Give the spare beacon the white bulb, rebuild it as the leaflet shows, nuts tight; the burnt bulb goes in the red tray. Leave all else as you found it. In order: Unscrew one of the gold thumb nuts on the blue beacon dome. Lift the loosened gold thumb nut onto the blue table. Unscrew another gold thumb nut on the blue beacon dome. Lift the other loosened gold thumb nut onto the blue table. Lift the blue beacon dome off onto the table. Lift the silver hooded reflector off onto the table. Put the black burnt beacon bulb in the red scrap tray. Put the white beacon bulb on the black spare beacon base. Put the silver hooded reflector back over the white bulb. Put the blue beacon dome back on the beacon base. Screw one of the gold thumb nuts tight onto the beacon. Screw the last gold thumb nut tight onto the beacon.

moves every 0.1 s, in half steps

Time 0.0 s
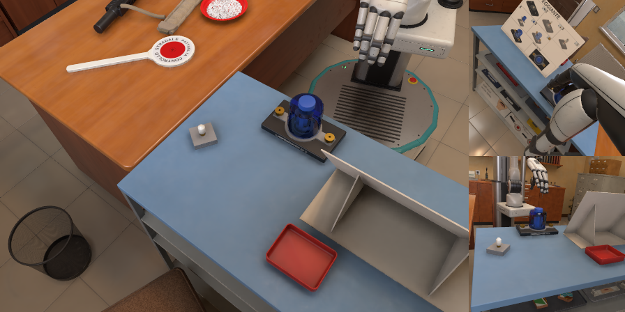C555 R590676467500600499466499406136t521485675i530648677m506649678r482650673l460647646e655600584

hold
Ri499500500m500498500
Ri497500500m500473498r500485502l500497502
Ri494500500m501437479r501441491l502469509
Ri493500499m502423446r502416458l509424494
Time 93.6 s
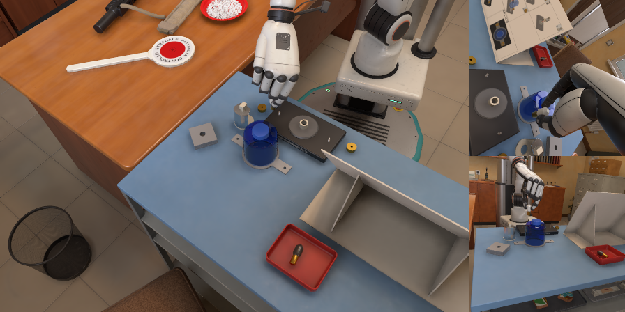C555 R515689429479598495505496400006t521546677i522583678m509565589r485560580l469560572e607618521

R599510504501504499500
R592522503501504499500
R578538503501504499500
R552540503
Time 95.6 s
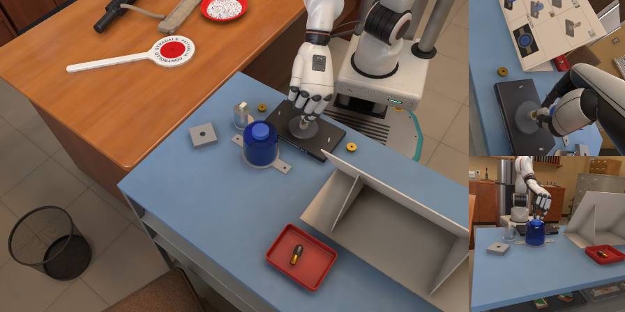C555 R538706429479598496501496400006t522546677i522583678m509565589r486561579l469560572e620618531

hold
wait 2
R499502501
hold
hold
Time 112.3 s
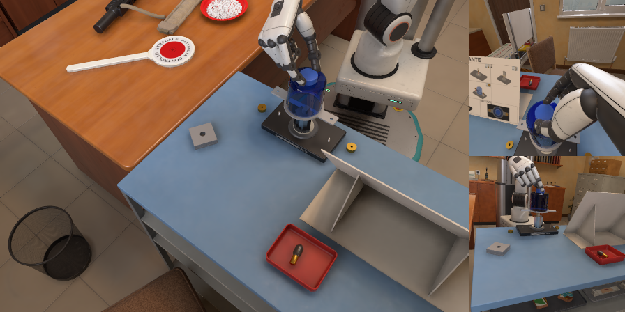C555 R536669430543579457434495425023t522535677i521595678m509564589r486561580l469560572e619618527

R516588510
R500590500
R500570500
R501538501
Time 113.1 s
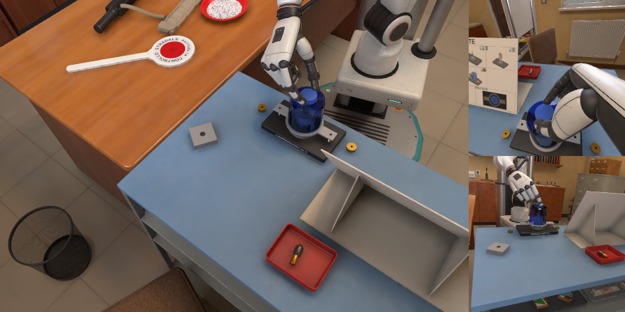C555 R536687431544579458435497424023t522535677i521595678m509564589r486561580l469560572e617618527

R499516501
R500514500
R500508500
R501506501
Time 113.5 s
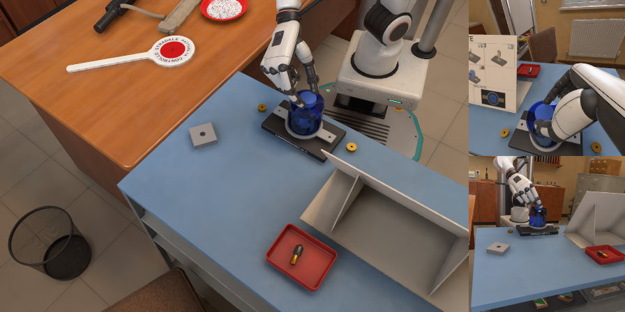C555 R536690431545579459435497424023t522535677i521595678m509564589r486561580l469560572e616618526

R501506501
R500504500
hold
hold
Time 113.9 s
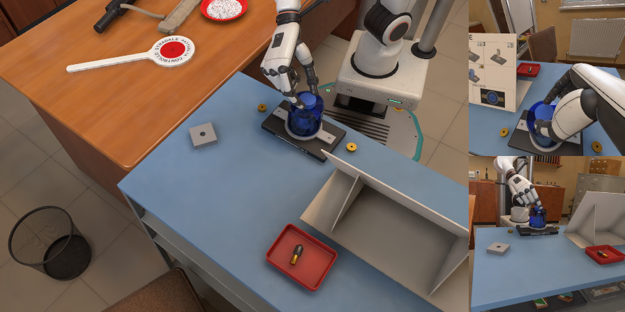C555 R536691431545579459435497424023t522535677i521595678m509564589r486561580l469560572e616618526

hold
R501504501
R501510501
R501510501
R499506501
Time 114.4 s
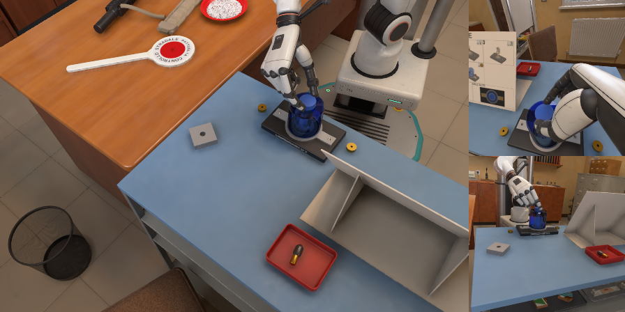C555 R536693431545579459435497424023t522535677i521595678m509564589r486561580l469560572e616618526

R499504501
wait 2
Rt501509498i501491498
R501498501t499500500i500499500
R501496501t500499500i500501500
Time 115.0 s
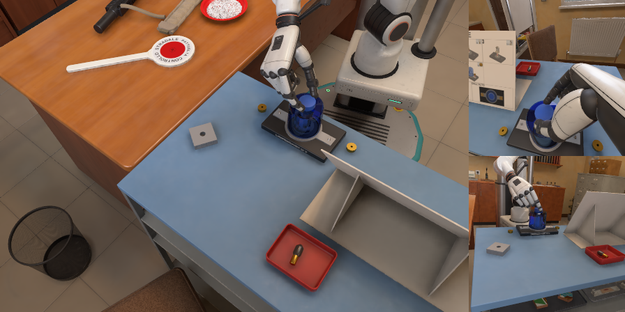C555 R536694431545579459435497424024t522535677i521595679m509564589r486561580l469560572e615618526

Rt500498500i500501500
R500496500t500498500i500502500
Rt500497500i500502500
Rt500493500i500509500m500498506r500499502l501498504
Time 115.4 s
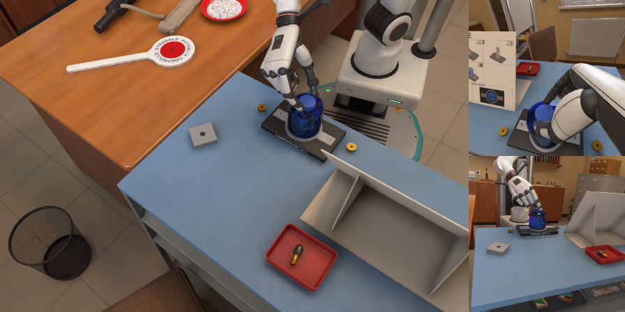C555 R536693431544579459435497424028t522532677i521598679m509564589r486561580l469560572e616618526

Rm500497510r500497509l500498504
Rt500497500i500506499m500497511r500499507l501497508
Rm500500509r500499504l500499505
R500500500m500501506r500500503l501500504
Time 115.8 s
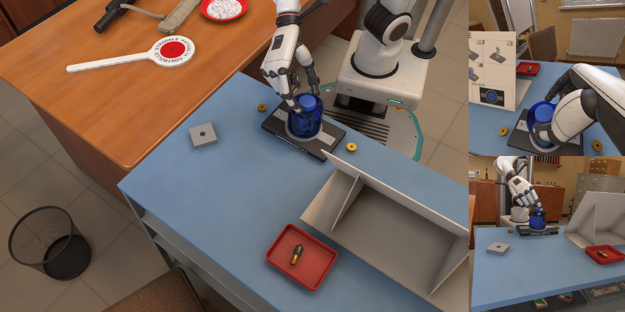C555 R536693431544579459435497424036t522527677i521606678m509561600r486559587l469556579e616618526

Rl501500502
R500500500m500500502r500500503l501500502
Rr500500503l500500502
Rr500500503l500500502
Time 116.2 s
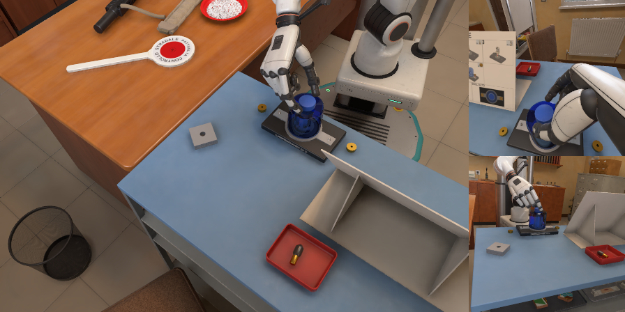C555 R536693431544579459435497424036t522527677i521606678m509562605r486558591l469557582e615618526

hold
R500488500t500506500i500496500r500499502l501499502
R500468500
R486460512t500506500i500496500
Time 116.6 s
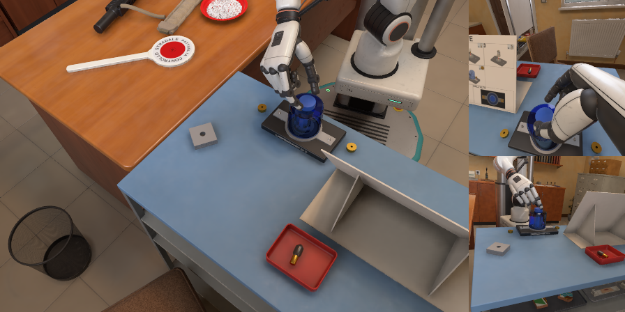C555 R536689431544579458435497424029t522532677i521603678m509562605r486557594l470556585e616618526

R461468532503498503500i500496500
R440480548503496503500i500498500
R430492555503492506500t500507498i501493499m500500498r500500498l500500498
R427504555504490507500t500501500i500499500m499500501r499500500l501500500
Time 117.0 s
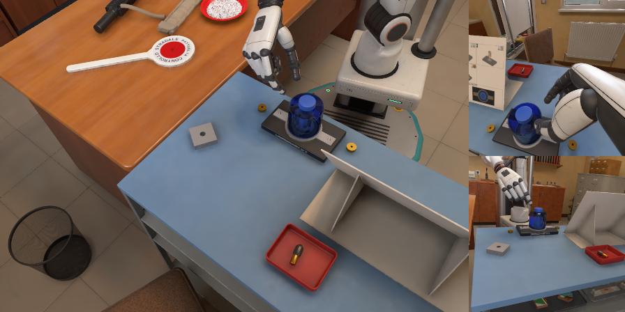C555 R524685440543582461437496422025t522535677i522600678m509562605r486557593l470555584e610618524

R430516555506490506500t500506499i500494499m500500499r500500499l500500499
R438536549506492506500t499497501i499501501m500500502r500500501l500500501
R448558539504492507500
R464574529504492507500
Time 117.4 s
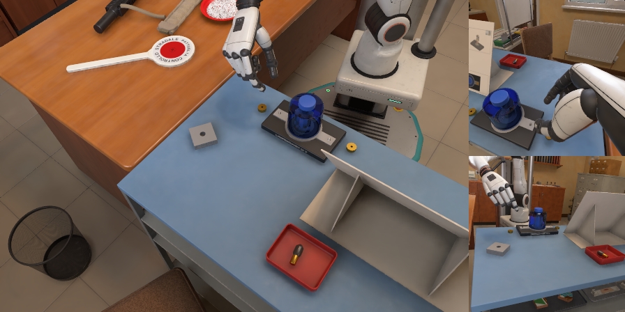C555 R509695452541585468444496418024t521535677i521599678m509561605r486557593l469555584e597619522

R476584519506492508500t500498500
R487586510504494507500
R496582504504494507500
R500562503
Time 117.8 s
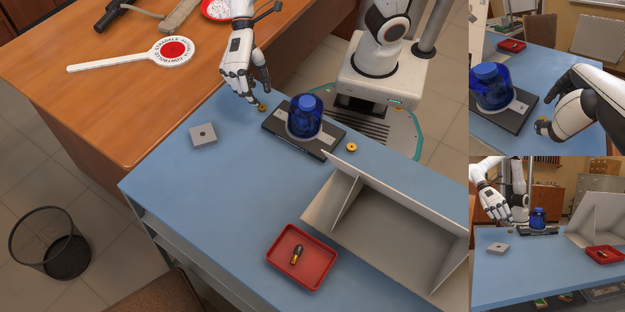C555 R506714454539588473448497414025t521534677i521599678m509561606r486557593l469555585e588621520

R501526501
R501502501501500501500
hold
hold
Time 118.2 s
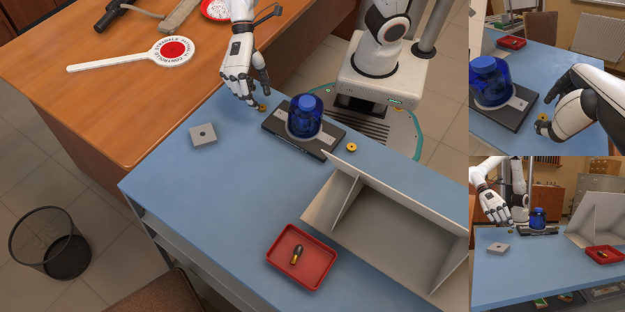C555 R506716454539588473448497414025t521534677i521599678m509561606r486557593l469555585e587622520

R501520499
R501540499t500503500i500496500
R503542500t500505500i500493500
R501530501t500505500
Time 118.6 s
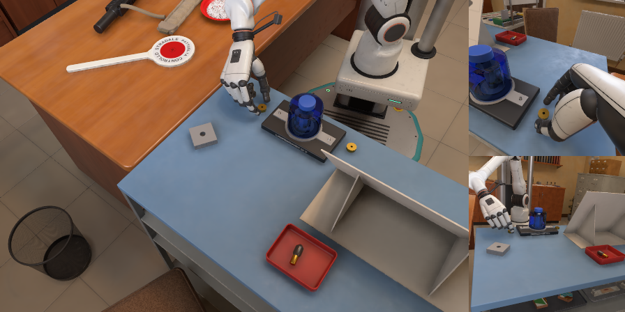C555 R506722454539588474448497414021t521536677i521596679m509561606r486557593l469555585e584622519

R501516501t500505500i500493500
Rt500504500i500493500
Rt500504500i501493500
Rt500505500i501493500
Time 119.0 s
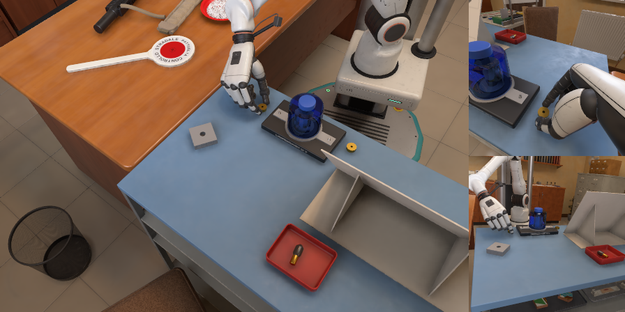C555 R506724454539588473448497414012t522541677i522588679m509561606r486557593l469555585e584623519

Rt499505500i501493500
Rt499503499i500495498m500500499
Rt500507498i501492497m500500497r500500498l501500498
Rt500511496i502488495m500499495r500500496l501501496
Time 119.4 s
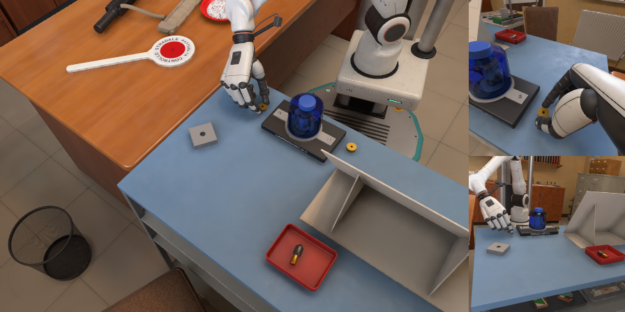C555 R506724454539588474448497414010t522542677i522585678m509562604r486557592l470556584e584623519

R501498501t500512497m500500495r500500496
R500488500m500500495r500500496l501501496
R501474499t500509498i501492498m500500495r500500496l501501497
R507452496t500507499i500495499m500500496r500501496l501501497
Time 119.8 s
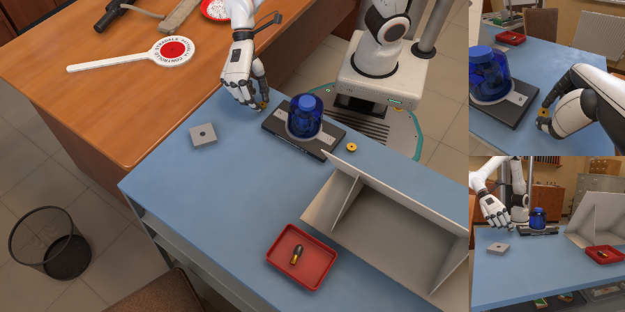C555 R506721454539588473448497415010t522542677i522584678m509562598r486557587l470557579e585622519

R515436490m500500496r500501496l500501497
R532444475m500501496l500501497
R549462461500498500500t501508498i501492498r499501497l500501497
R553484460t501509498i501491498m500501497r499501497l500501497
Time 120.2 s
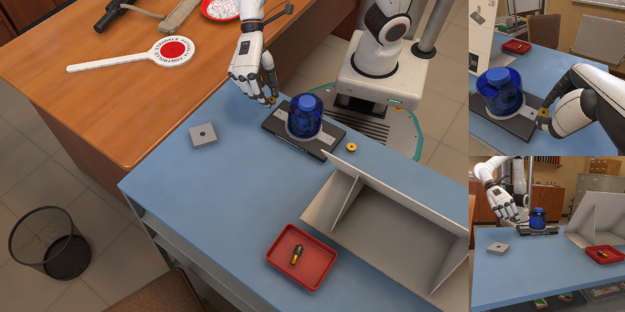C555 R514710447538589474449497414010t522542677i522585679m509563593r486558583l470558575e594620520

R545500465t501510497i501490497m500501497
R528512480t501511497i502489497m500501497r500502498
R510514493t501513497i502488496m500501497r500502498l500500499
R500510500t501511498i501490497
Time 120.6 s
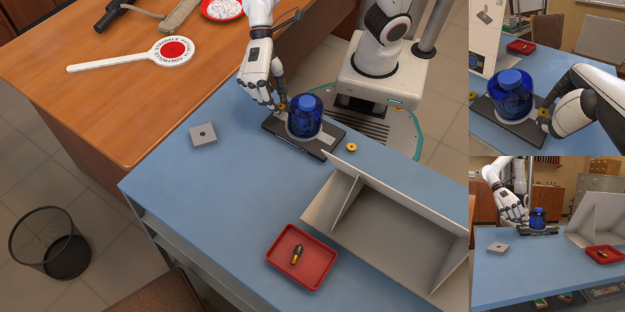C555 R519713444539588474449497414011t522542677i522584679m510564590r486560580l469559573e598619520

Rt501507498i501493498
Rt501506498i501495498m500499502r500500501l501500501
R501498501r500500502
Rm499499503l501499502
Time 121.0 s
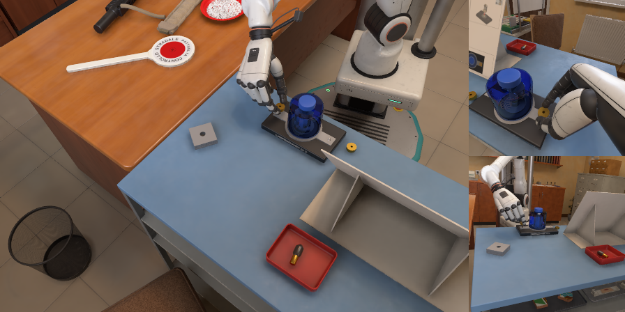C555 R519713444539588474449497414011t522542676i522585678m510564591r486560581l469559574e597619520

R500502500r500500502
R500506497
R500506497
R500504500
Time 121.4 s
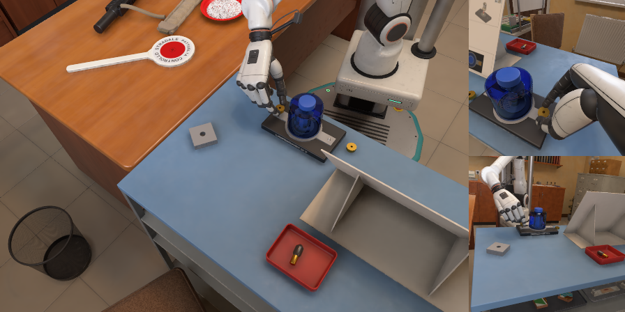C555 R519714443539588474449497414011t522542676i522585678m509563592r486560583l469558575e596619520

R501504501t501506499m500500501l500500501
R501504501
hold
hold
hold
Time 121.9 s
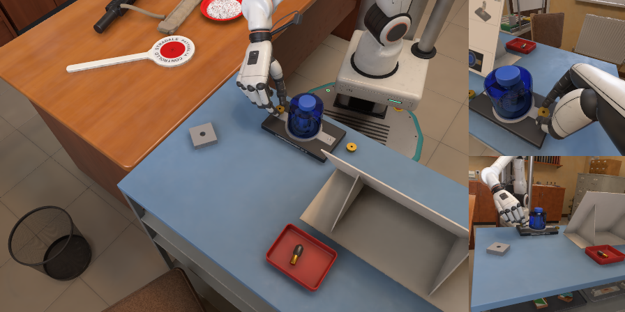C555 R519715443539588474449497414011t522542676i522585678m509563593r486560583l469558576e596619520

R501500501t500503499i500497499
R501502501t500499500i500499500
Ri500501500
R501502501t500498500i500501500
R501502501t500498500i500502499
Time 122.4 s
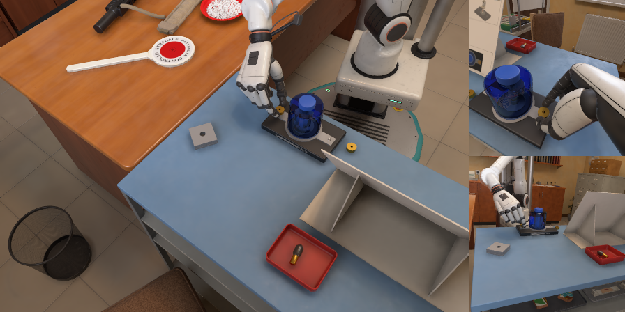C555 R519716443539588473449497414013t522541676i522587679m509563593r486560583l469558576e596619520

R501504501t500497500i499502500
R497502506t500492500i499512500m500500503r500499503l500499502
R486500506t500493500
R470498491t500497500i500508500m500497506l500499502
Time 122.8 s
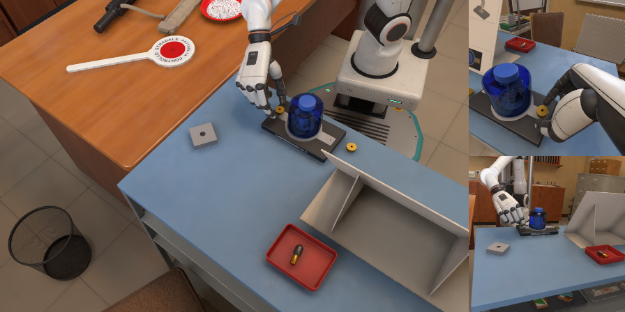C555 R517716444538588473449497414025t522534677i522597678m509563596r486559586l469557577e595620519

R463500478i500502500m500498506r500500503l501500502
R487500482m500500507l501500502
R517498491t500501500r500500503l501500502
R532498492499502501500t501503500m500500503r500500503l500500502
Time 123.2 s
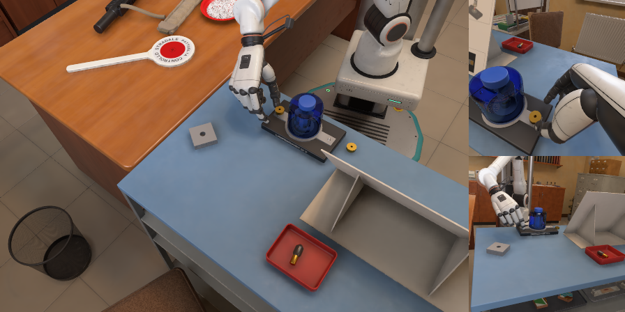C555 R513716441539588474449497414027t519532677i522599678m509561602r486559588l469557579e591621518

R535500484m500500502l500500502
R529500473t505505500r499500503l500500502
R525498477t505507500r500499502l500500502
R531498522t504509499r500499502
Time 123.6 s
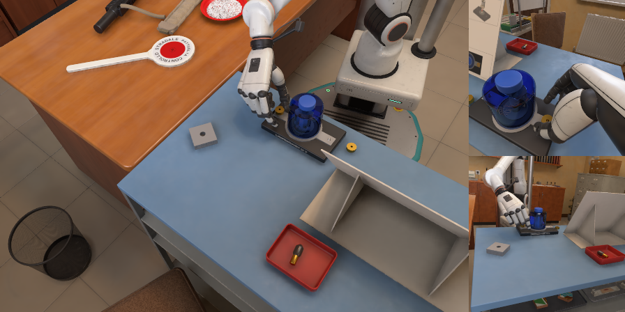C555 R520716437539588474449497414028t522531677i522599678m509562605r486559592l469557582e595620518

R539498566t502507499r500499501l501499502
R519498558t499501500r500499501
R488498524t498498500r500499501
R472500512t498497500
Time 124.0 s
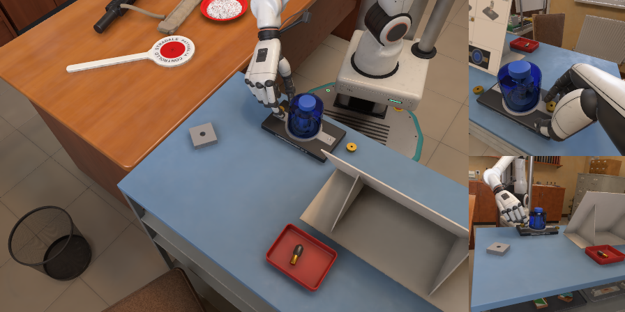C555 R524716446538588473448496414024t522536677i522602679m509562605r486557594l470556584e601618521

R469500517i499496499
R476500527i499494499
R481500523i499492498
R470500479i500491498
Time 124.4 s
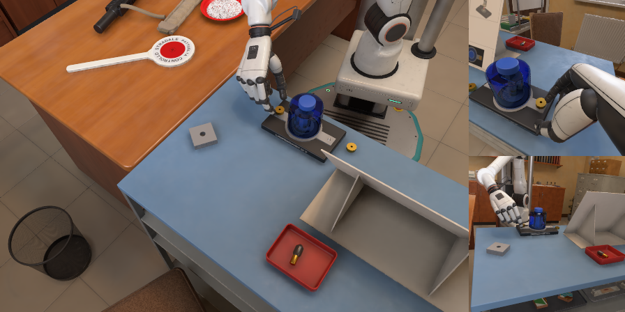C555 R518716450538588473449496414027t522534677i521603679m509562605r486557594l470556584e596619521

R459500436i501492498
R484500445i500499500
R515498479i500502501
R532496490
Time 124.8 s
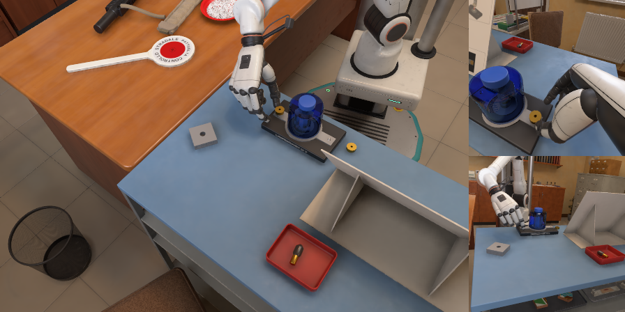C555 R513717441539588474449498414025t519533677i521596677m509562605r486557594l470556584e591621518

R534498483t503502500
R528500474t505504500
R525500477t505507500
R531498522t504508499
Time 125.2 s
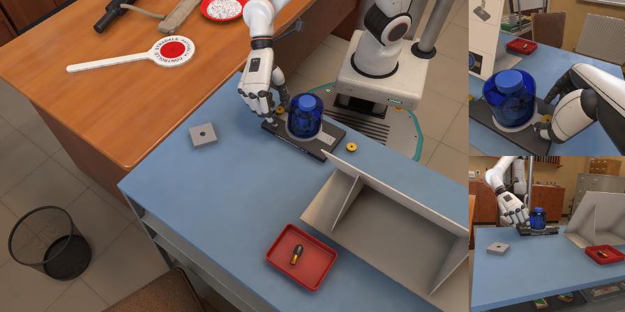C555 R520717437539588474449497414028t522531677i521598678m509562605r486557594l470556584e595620518

R538498567t502507499
R516496558t500501500
R489498523t498498500
R472502512
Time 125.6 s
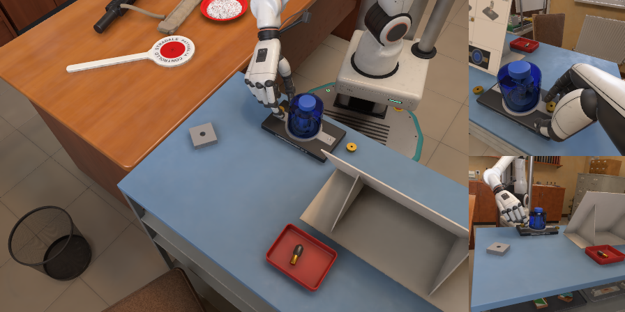C555 R524716446538588473448496414025t523536677i522602679m509562605r486557594l470556584e601618521

R471500519
R478500529i499494499
R483498531i500492499
R493498521i501490498
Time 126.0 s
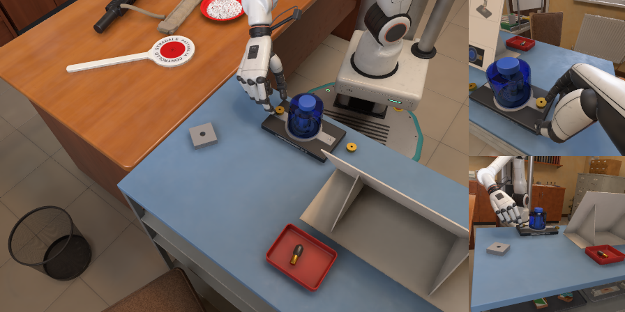C555 R519716450538588473449496414027t522535676i520604679m509562605r486557594l470556584e597619521

R500500508i501490498
hold
Ri501494499
R500500494i501495500
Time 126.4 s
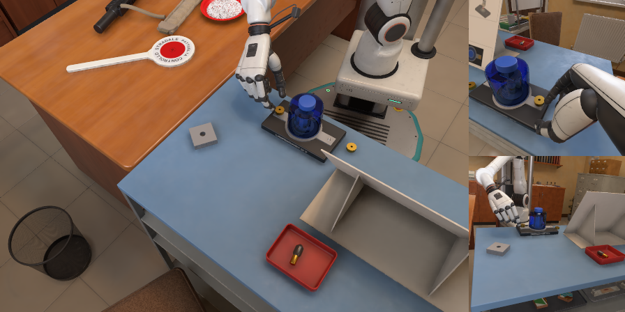C555 R518716452538588473448496415024t521534676i521598677m509562605r486557594l470556584e597619521

R480502458
R465502427i501497500
R484502442i500502500
R514500477i499504500
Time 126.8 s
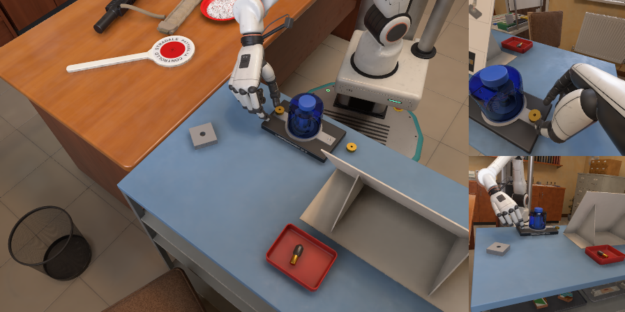C555 R513717442539588474449497414022t521534676i522593677m509562605r486557594l470556584e590621518

R531496488i499505501
R534498483499502501500
R528500474t505504500
R524500476t505507500
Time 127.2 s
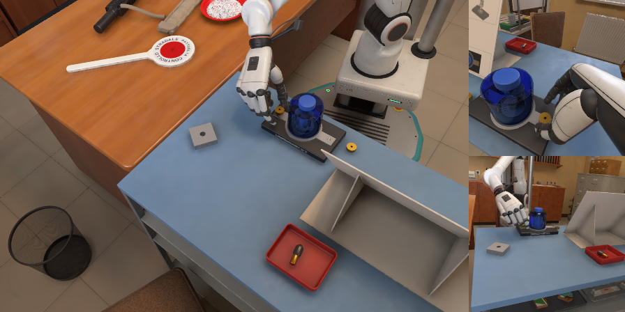C555 R519717438539589474449497414030t520529677i521599678m509562605r486557594l470556584e595620518

R531498522t504508500
R539498569t502507500
R518496559t499500500
R488500521t498498500
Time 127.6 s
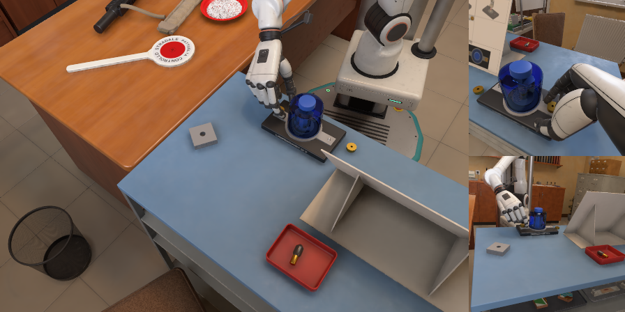C555 R525716446538589472448496415023t523537677i522601679m509562605r486557594l470556584e602618522

R472502512
R469500517i499496499
R475500526i499494499
R481500523i500492498
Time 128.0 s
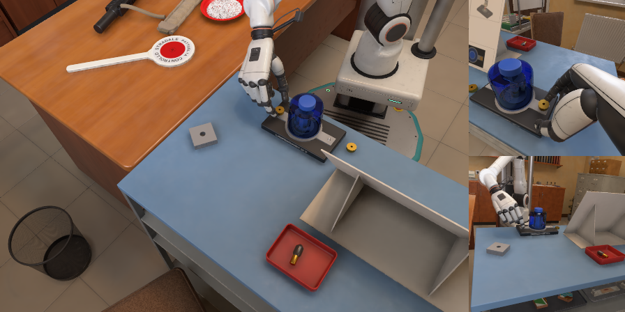C555 R519717449538588473448496414027t522535677i521604679m509562605r486557594l470556584e597619521

R469500481t500499500i501491498
R459500436i501491498
R482500444i500498500
R515498479i500502501
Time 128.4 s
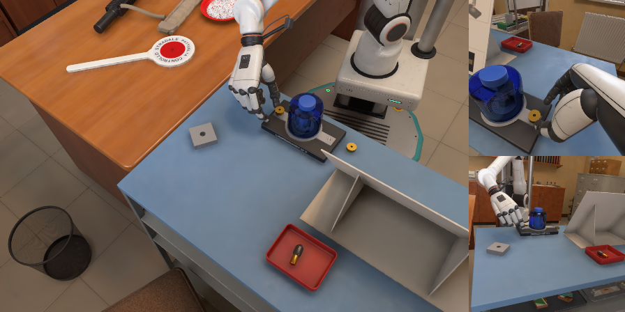C555 R513717442539588475449498414025t520533677i522596677m509562605r486557594l470556584e590621518

R532496490
R534498483t504503500
R528500474
R522498477t505507499
